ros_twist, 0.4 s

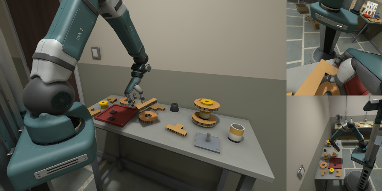R 395 145 132, 25 -36 -90, -94 13 -31, 18, tips 14 23 124, 15 68 125, 6 44 68. Base. Camera 113 -414 439, 45 81 -38, 87 -49 -1

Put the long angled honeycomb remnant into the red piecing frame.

twist: {linear: {x: -0.162, y: 0.161, z: -0.086}, angular: {x: 0.09, y: 0.54, z: 1.28}}
gripper: {position: 0.003}
thumb: {thumb_x: 0.000, thumb_y: 0.000, thumb_z: 0.000}
index: {index_x: 0.000, index_y: 0.000, index_z: 0.000}
middle: {middle_x: 0.000, middle_y: 0.000, middle_z: 0.000}
cmd_vel: {linear: {x: 0.000, y: 0.000}, angular: {z: 0.000}}
